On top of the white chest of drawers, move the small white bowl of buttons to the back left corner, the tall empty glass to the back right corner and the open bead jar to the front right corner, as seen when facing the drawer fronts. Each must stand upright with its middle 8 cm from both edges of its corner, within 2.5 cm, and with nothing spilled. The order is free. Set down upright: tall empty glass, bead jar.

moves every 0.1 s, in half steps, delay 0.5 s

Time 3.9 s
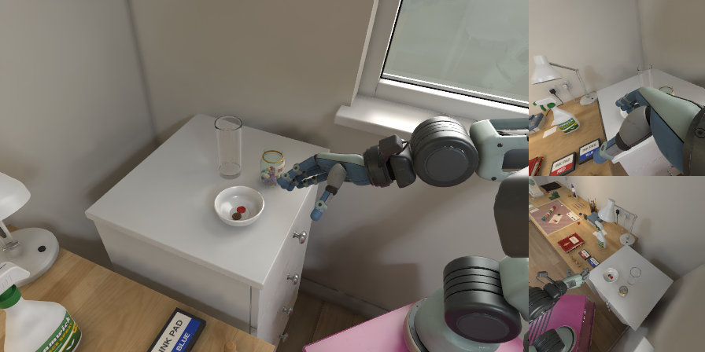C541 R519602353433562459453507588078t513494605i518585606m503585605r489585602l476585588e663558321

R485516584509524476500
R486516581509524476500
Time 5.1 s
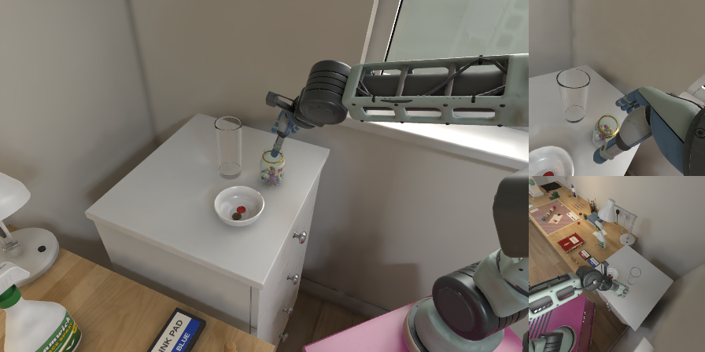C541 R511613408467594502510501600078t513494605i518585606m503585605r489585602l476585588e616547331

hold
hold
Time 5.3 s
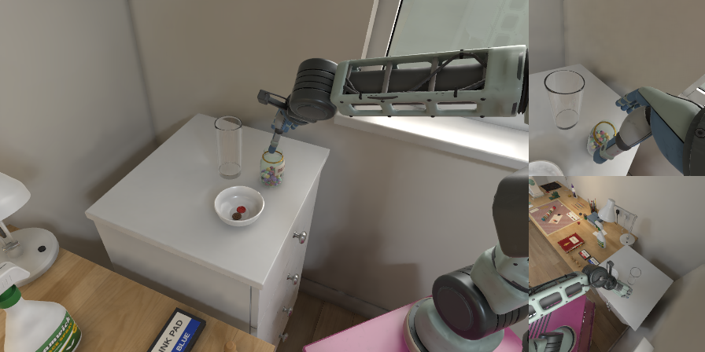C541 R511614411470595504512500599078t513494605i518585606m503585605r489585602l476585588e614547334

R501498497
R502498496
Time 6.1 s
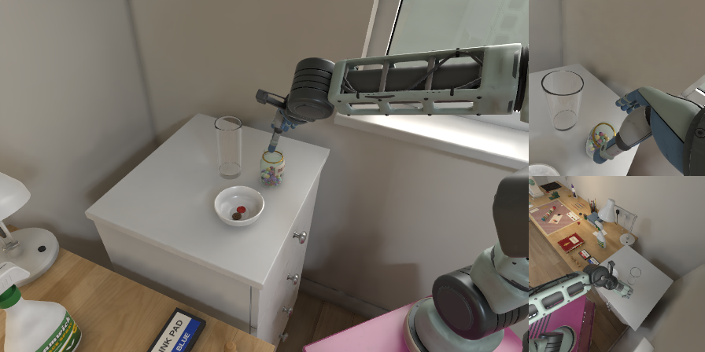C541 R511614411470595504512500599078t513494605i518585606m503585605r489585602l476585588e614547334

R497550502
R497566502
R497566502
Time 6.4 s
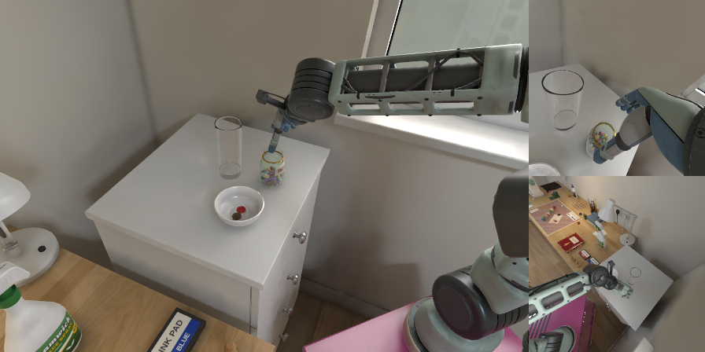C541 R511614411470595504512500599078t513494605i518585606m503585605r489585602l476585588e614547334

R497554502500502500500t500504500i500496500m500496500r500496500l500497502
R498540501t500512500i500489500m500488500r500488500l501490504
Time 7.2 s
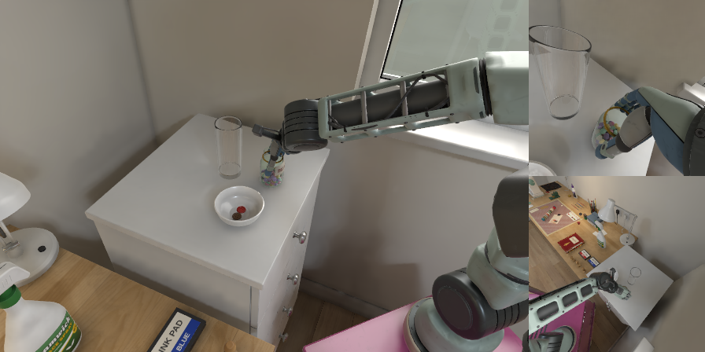C541 R509634412470595504513500599058t513504605i518575606m503575605r490575602l477577591e610547345

Rt500527496i500495499m500495499
R502498499t500522497i499492500r501498499
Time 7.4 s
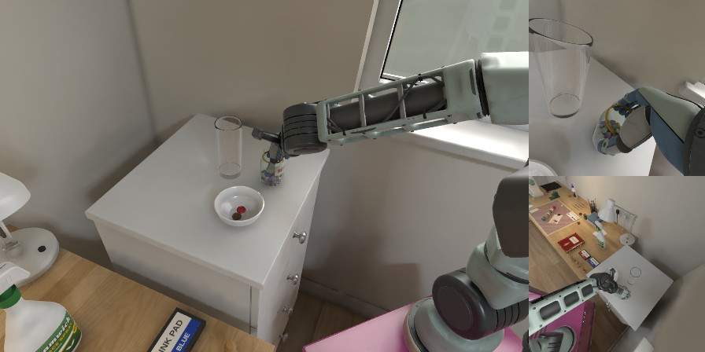C541 R509635412470595504513500599053t513505605i518571606m503572606r489568602l477570592e609547345

Rt500521497i499487499m500489499l500498500
hold
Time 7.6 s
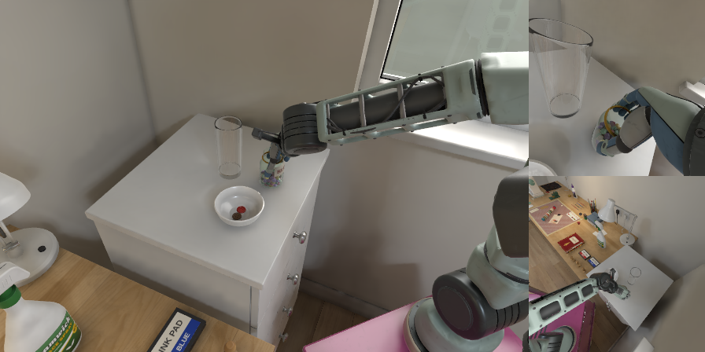C541 R509635412470595504513500599054t513503605i518569606m503572605r489565603l477564592e609547345

Rt499521497
Rm501490499
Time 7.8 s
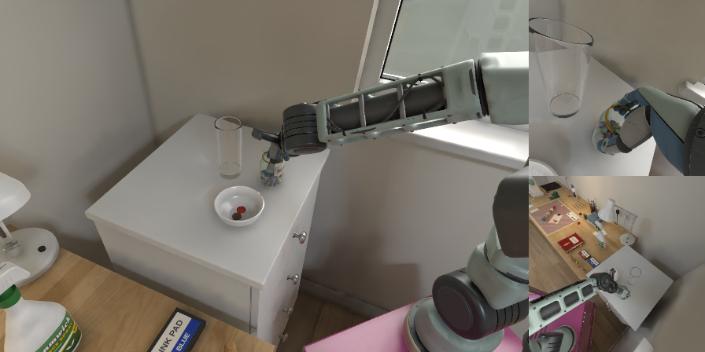C541 R509635412470595504513500599052t514508604i518572605m503574605r489570603l477569592e609547345

R502490499
R502480499
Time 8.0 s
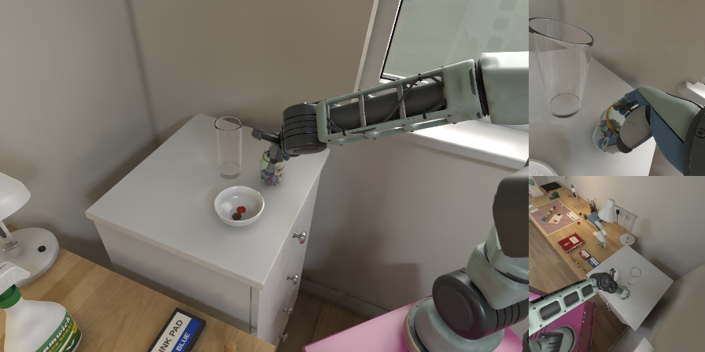C541 R509635412470595504513500599051t514509604i518572605m503574605r489569602l477569592e609547345

R501470497
R501464497
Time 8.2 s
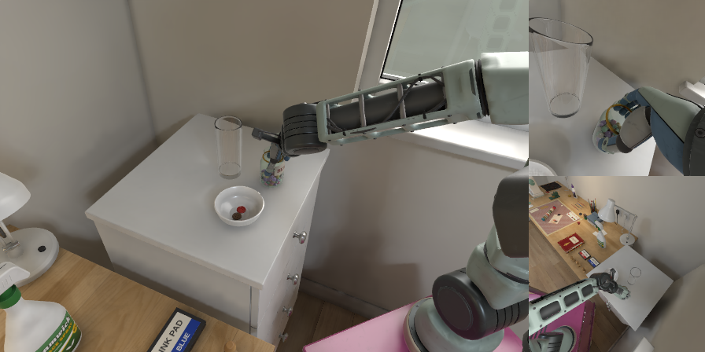C541 R509635412470595504513500599051t514508605i518571605m503573605r489569602l477567592e609547345

R501464497
R501472497
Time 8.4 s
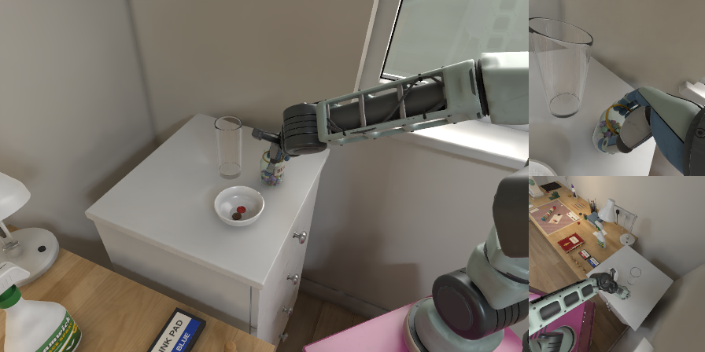C541 R510634412470595504513500599051t513508605i518571605m503573605r489569602l477567592e609547345

R499484498
R500492500
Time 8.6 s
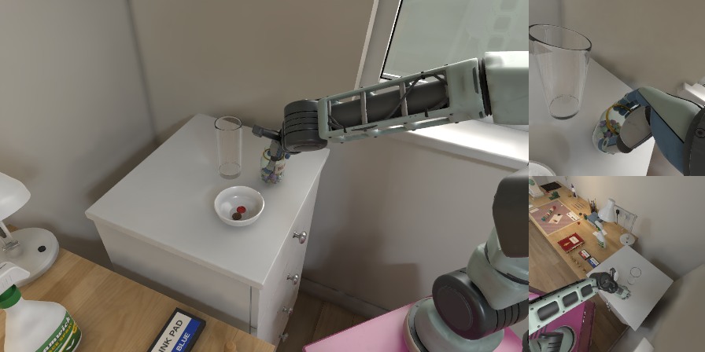C541 R510632412470595504513500599051t513508605i518571605m503573605r489569602l477567592e610547343

hold
hold
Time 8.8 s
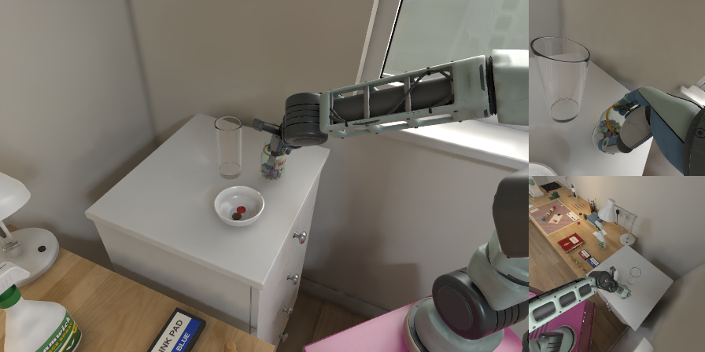C541 R510628412470595504513500599051t513508605i518571605m503573605r489569602l477567592e611547342

R509498511500506500500
R517498525500514500500
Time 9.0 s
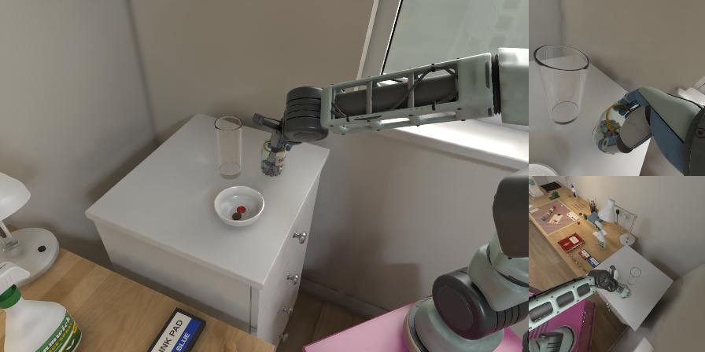C541 R509626412470595504513500599051t513508605i518571605m503573605r489569602l477567592e611547341

R527498542500524500500t498522497
R533496555502532499500
R538498563500536500500
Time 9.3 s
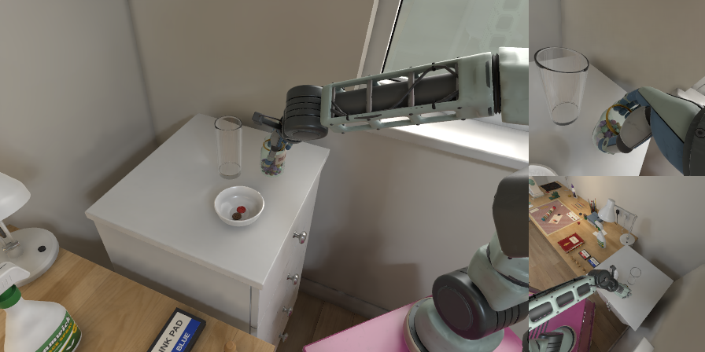C541 R509626412470595504513500599051t513508605i518571605m503573605r489569602l477567592e611547341

R539500565500536500500
R537508562500536500500t501523497i500489500
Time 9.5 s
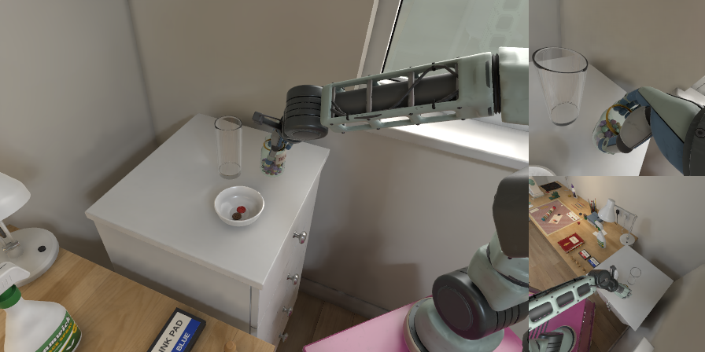C541 R511626414470595505516500599051t513508605i518571605m503573605r489569602l477567592e611547342

R533518555500534500500
R523526538500524500500
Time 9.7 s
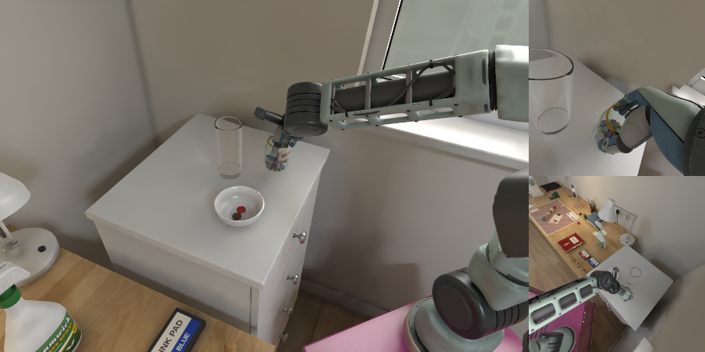C541 R514626419471595508526500596051t512508605i518571605m503573605r489569602l477567592e610547345

R513530518502514499500
R506526506502508499500
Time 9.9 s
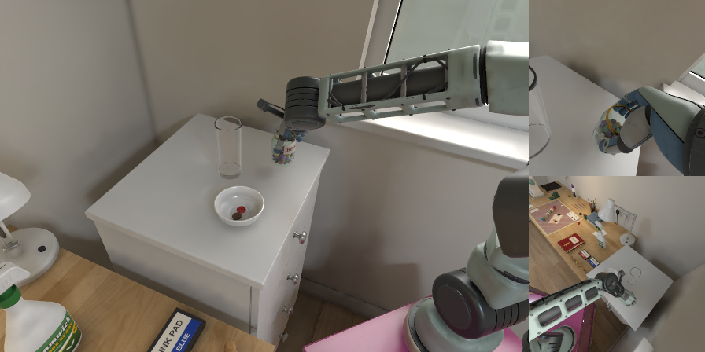C541 R518626426472595512539500592051t512507605i518570605m503573605r489569602l477567592e609547349

R502520499
R501508497500502500500
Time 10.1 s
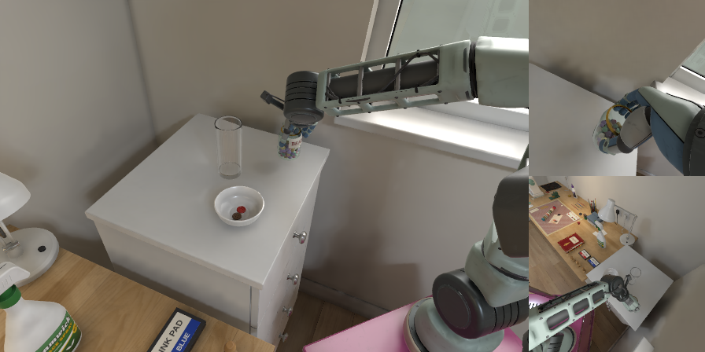C541 R522628433474595515551500586051t512507605i518570606m503573605r489569602l477567592e607548355

hold
hold
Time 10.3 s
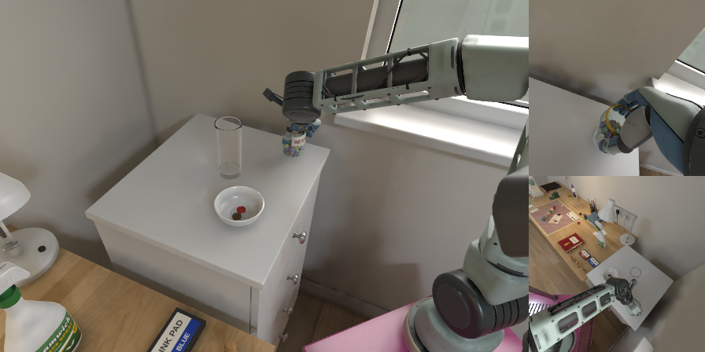C541 R524631437475595517558500582051t512507605i518570606m503573605r490569602l477567592e606548358

Rt502521497i499491499m500491499
Rt501509500i499496500m500496500r500499500
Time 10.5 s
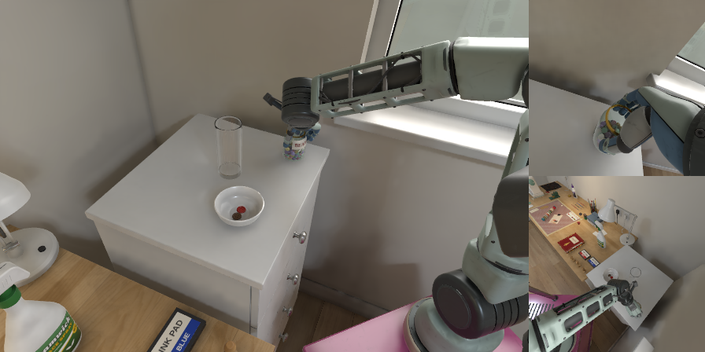C541 R524634438476595518560500580051t512507605i518570606m503573605r490569602l477567592e605548360

R499498498t499500500i500501500m500501500r500501500
Rt499498500i500502500m500502500r500502500l500502500
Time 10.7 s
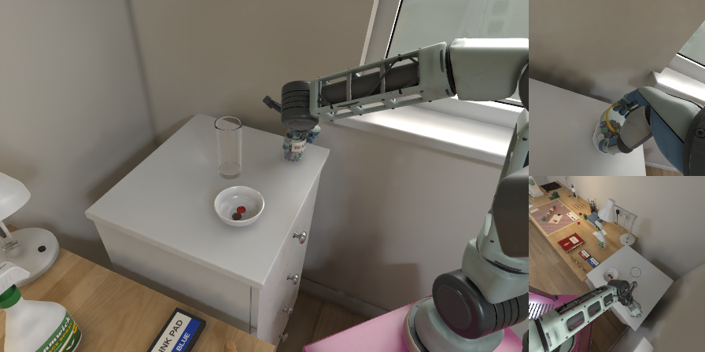C541 R525635437476595519560500580051t512507605i518570606m504573605r490569602l477567592e605548360

Rt499498500i500503500m500503500r500503500l500503500
Rt500497500i500504500m500504500r500504500l500504500
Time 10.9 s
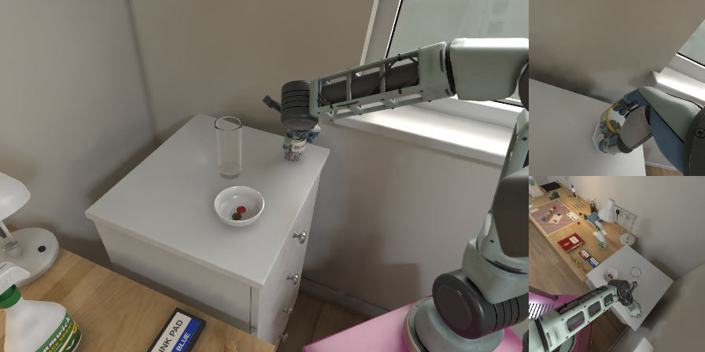C541 R525635437476595519560500580051t512507605i518570606m504573605r490569602l477567592e605548360

Rt500491500i500509500m500509500r500511500l500513497
R502496499t500490500i500509500m500509500r500511500l500513496
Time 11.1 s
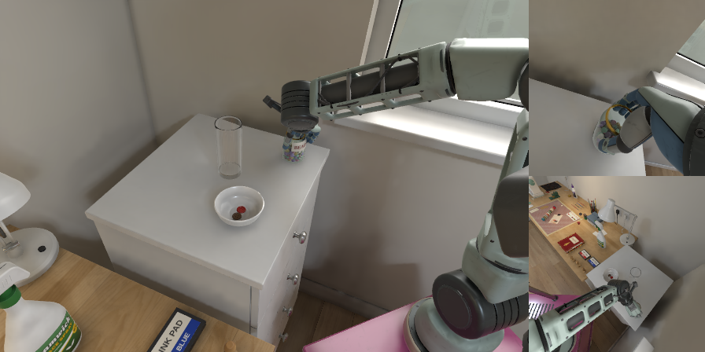C541 R525635437476595519560500580052t513507605i518571606m503573605r490569602l477567592e605548360

R502494499i500507500m500506500r500509500l500510496
R502486499t501497500r500505500
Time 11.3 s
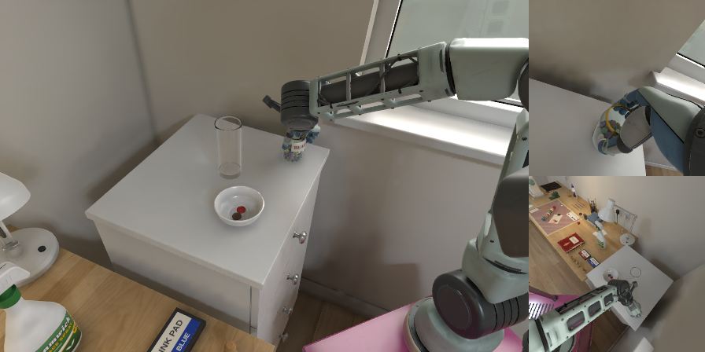C541 R524635437476595518560500580056t512505605i518572606m503574605r489570602l477569592e605549360

R499478498499500503500i499501500
R499460498
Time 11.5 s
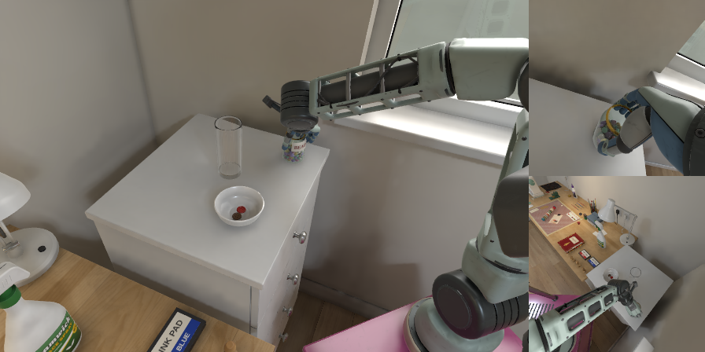C541 R524635437476595518560500580060t512503605i518575606m503577605r489573602l477572592e605549360

R501440497
R501434495498502501500
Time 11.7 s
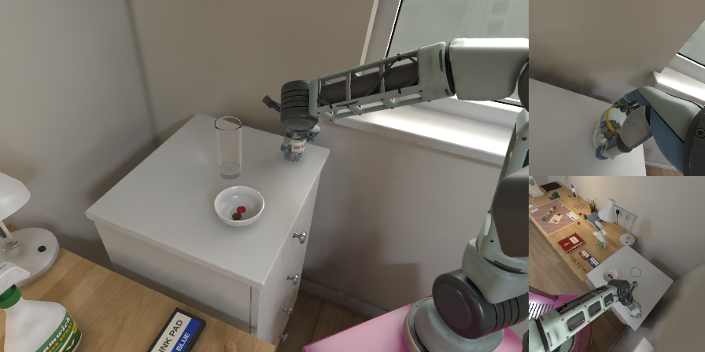C541 R524635437476595518560500580075t512495605i518582606m503584606r489582602l477582589e605548360

R498440489496504500500t500501500i500501500m500499500r500498500l500498501
R491450470492506502500t500509500i500493500m500491500r500490500l500491503
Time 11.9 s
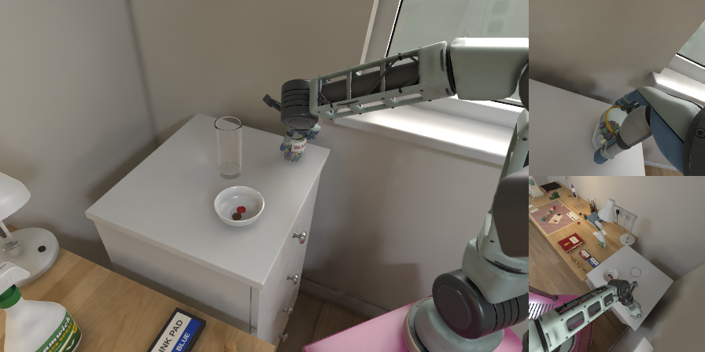C541 R524633437476595518560500580078t512494605i518584606m503585606r489585602l477583589e606548359

R483458445489508504500t500511500i500491500m500489500r500488500l500489503
R476472421485510507500t500510499i500491499m500489499r500488500l500488502
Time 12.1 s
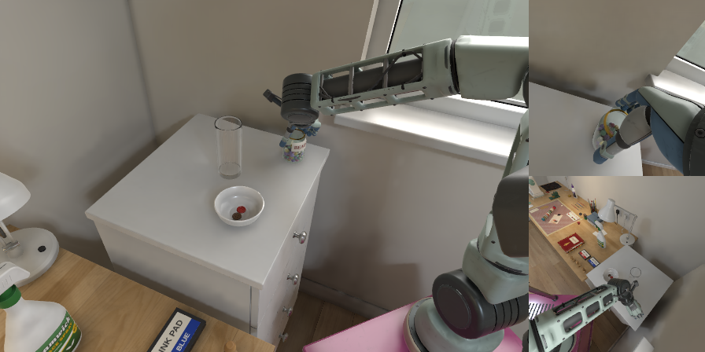C541 R524628437475595518560501580078t513494605i517584606m503585606r489585602l477583588e607548356

R471488405481512507500t500510499i500492499m500488499r500488500l500490500
R469506402481514507500t500511500i500490500m500488500r500488500
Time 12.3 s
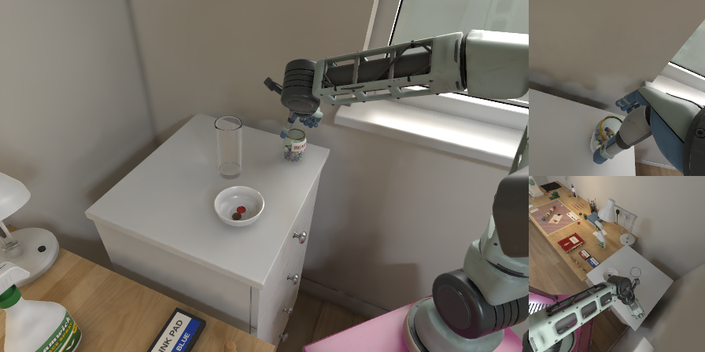C541 R524621437475595517561502579078t513494605i517584606m503585606r489585602l477583588e608548354

R468524405481516507500t500512500i500488500m500488500r500490500l500495499
R471538408479514508500i500489500m500496500r500495500l500498499
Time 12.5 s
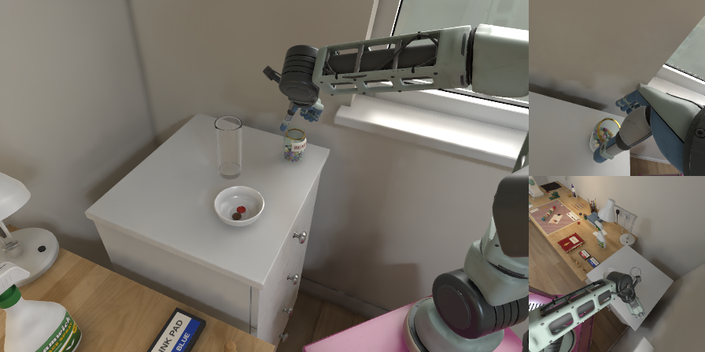C541 R523616433474596515563505577067t513500605i517580606m503579606r489579602l477576591e608547352

R472546410479514508500t500503500i500494500m500496500r500497500l500498500
R474548418481514507500t500499500i500499500m500500501r500499500
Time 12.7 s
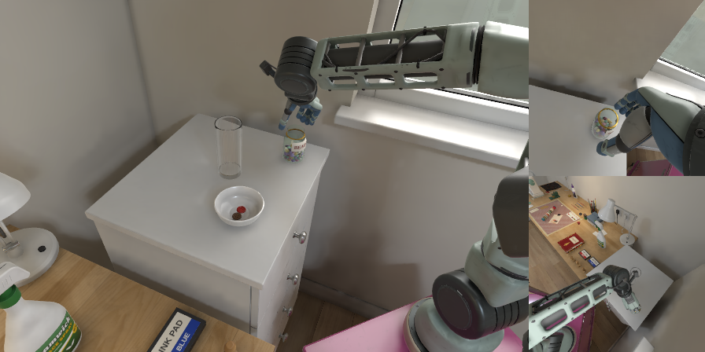C541 R520614424472596510566511574054t513506604i517574606m503572605r489571602l477568593e608547350

R479546433484512508500t500505499i500497499m500497500
R484534449487508505500t499500500i500499500m500499500
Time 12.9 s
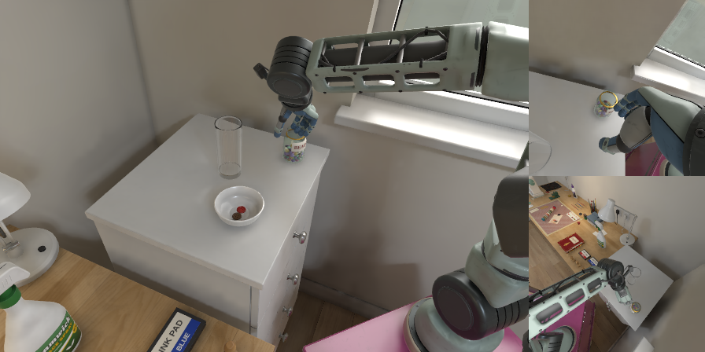C541 R516616413470595505570518569040t513513604i517568606m503564605r489563602l477563592e607547350

R490522464492504502500t500506499i500496499m500498499
R496512481497502502500t500500501i500501500m500501500
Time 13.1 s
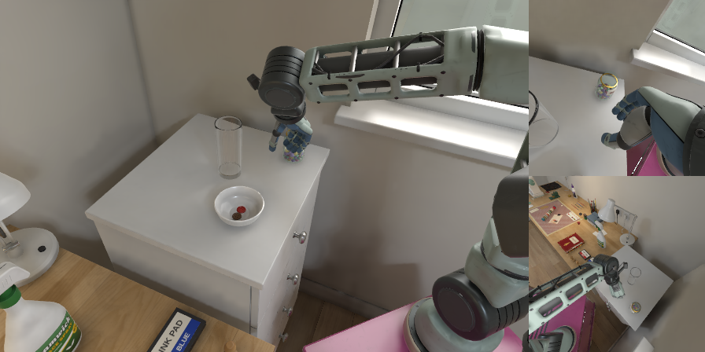C541 R513620403467594499573526563030t513518604i517561605m503561605r489560602l477562592e606547351

R500504493498502501500m500501500
R502498499
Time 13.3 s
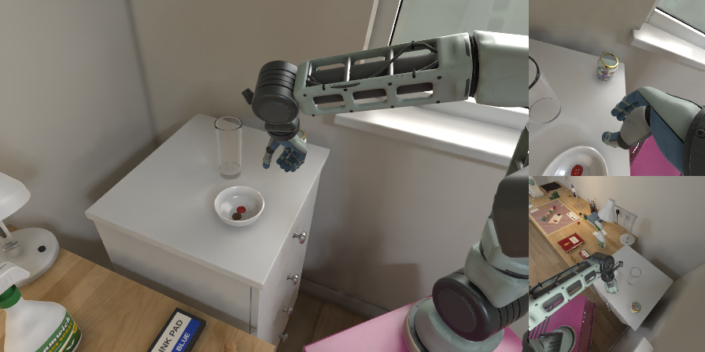C541 R510626394465593495575531558030t513518604i517560605m503560606r489559602l477561592e605548352

Rt500499500
hold
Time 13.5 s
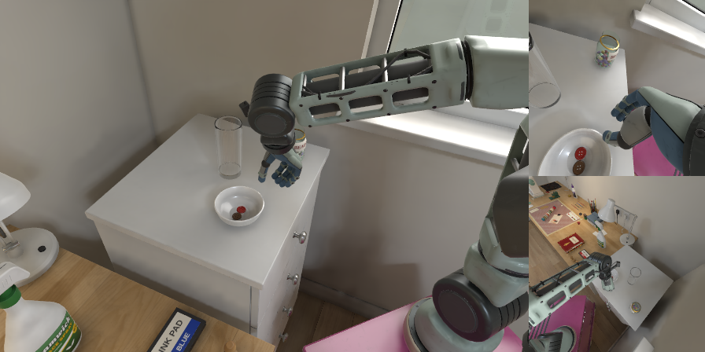C541 R508629389463593492576535554026t513520604i517558605m503559605r489559602l477561592e604548353

hold
R496508498
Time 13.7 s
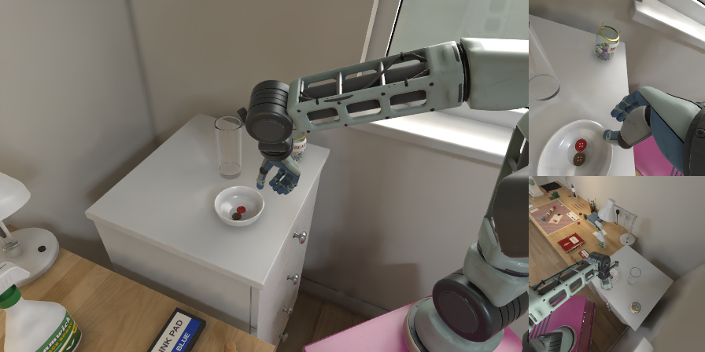C541 R508630388462592492577536553024t513521604i517558605m503559605r489559602l477561592e604548353

R493518497
R489530497
